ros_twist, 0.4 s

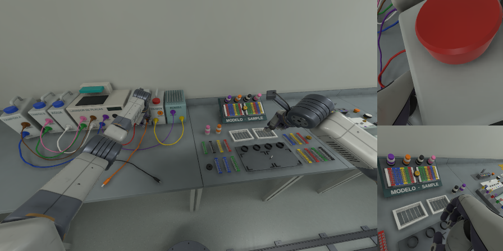R 530 -340 196, 19 22 -96, 74 -67 0, 13, tips 17 27 106, 17 67 108, 6 44 74, -10 40 66, -21 39 59. L 740 263 38, 28 -36 -89, 20 -89 42, 0, tips 14 -39 105, 18 -62 108, 6 -45 63, -10 -43 55, -22 -42 50. Base. Head 0 43. Camera 133 2 582, 73 0 -68, 0 -100 0

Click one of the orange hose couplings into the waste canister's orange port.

right_twist: {linear: {x: 0.000, y: 0.000, z: 0.000}, angular: {x: 0.00, y: 0.00, z: 0.00}}
right_gripper: {position: 0.014}
right_thumb: {thumb_x: 0.000, thumb_y: 0.000, thumb_z: 0.000}
right_index: {index_x: 0.000, index_y: 0.000, index_z: 0.000}
right_middle: {middle_x: 0.000, middle_y: 0.000, middle_z: 0.000}
right_ring: {ring_x: 0.000, ring_y: 0.000, ring_z: 0.000}
right_little: {little_x: 0.000, little_y: 0.000, little_z: 0.000}
left_twist: {linear: {x: -0.004, y: 0.000, z: 0.000}, angular: {x: 0.00, y: 0.00, z: 0.00}}
left_gripper: {position: 0.000}
left_thumb: {thumb_x: 0.000, thumb_y: 0.000, thumb_z: 0.000}
left_index: {index_x: 0.000, index_y: 0.000, index_z: 0.000}
left_middle: {middle_x: 0.000, middle_y: 0.000, middle_z: 0.000}
left_ring: {ring_x: 0.000, ring_y: 0.000, ring_z: 0.000}
left_little: {little_x: 0.000, little_y: 0.000, little_z: 0.000}
cmd_vel: {linear: {x: 0.000, y: 0.000}, angular: {z: 0.000}}
head: {pan: 0.00, tilt: 0.00}
